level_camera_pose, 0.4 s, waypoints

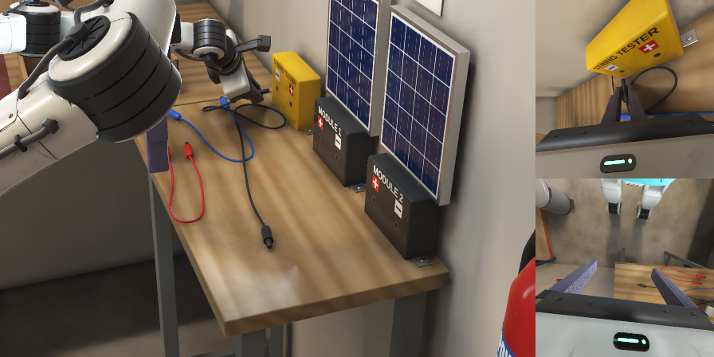R -145 482 917, 0 100 0, -27 0 96, 128. L -23 726 1572, 31 70 65, 26 59 -76, 16. Camera 767, 0 51 86, 100 -1 0
R464621479500600500473500596128 L494682643531570565526559424016

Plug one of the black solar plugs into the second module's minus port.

L494682643531570565526559424000
